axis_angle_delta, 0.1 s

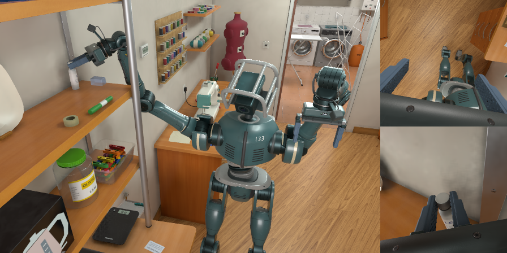R 350 -657 849, 62 -71 -34, -76 -65 -1, 22. L 386 229 680, 0 0 -100, 0 -100 0, 110. Camera 1233 44 1151, -85 -23 -48, -26 96 0

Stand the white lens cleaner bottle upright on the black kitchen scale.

right position: 0.0 0.0 0.0; rotation: -0.63 -0.47 0.62 0.1; gripper: 1.7
left position: 0.0 0.0 0.0
